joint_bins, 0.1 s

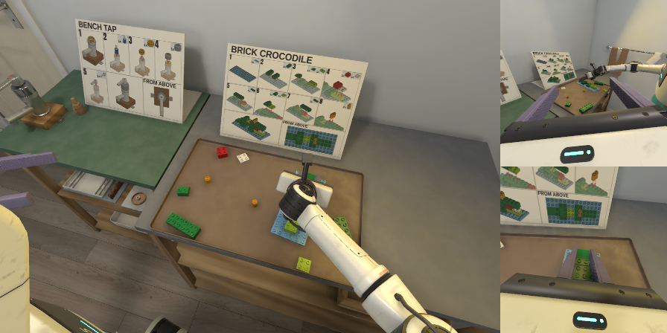R joints 78 31 -92 88 -148 59 73, 692 -132 37, 77 3 -64, 4 -100 0, 30. L joints -37 33 75 129 -43 77 -32, 287 335 264, 66 -75 -7, -71 -65 28, 128. Torso joints 260. Base. Camera 206 -178 692, 54 27 -80, 44 -90 -1

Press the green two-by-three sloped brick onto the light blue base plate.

127 127 128 125 129 127 127 0 128 128 128 128 128 128 128 255 128 128 128 128
